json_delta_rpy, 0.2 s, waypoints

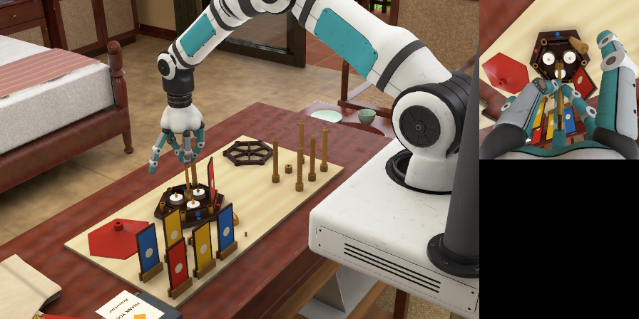R 691 -71 167, 0 0 -100, -100 -4 0, 2, tips 0 -8 146, 89 -29 145, 6 8 146, -5 7 146, -89 -29 145. Base. Camera -240 844 875, 56 -67 -49, -78 -62 -4

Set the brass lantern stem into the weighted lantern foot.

{"arm": {"position": {"x": -0.5, "y": -0.5, "z": -0.3}, "rotation": {"roll": 0.0, "pitch": 0.1, "yaw": 0.3}, "grip": 0.00, "thumb": {"thumb_x": 0.0, "thumb_y": -1.0, "thumb_z": 0.0}, "index": {"index_x": 0.8, "index_y": 0.1, "index_z": 0.1}, "middle": {"middle_x": -0.4, "middle_y": 0.6, "middle_z": 0.0}, "ring": {"ring_x": -0.1, "ring_y": 0.6, "ring_z": 0.6}, "little": {"little_x": -0.1, "little_y": -0.1, "little_z": -0.1}}, "base": {"forward": -0.1, "left": -0.1, "turn_left": 0.0}}
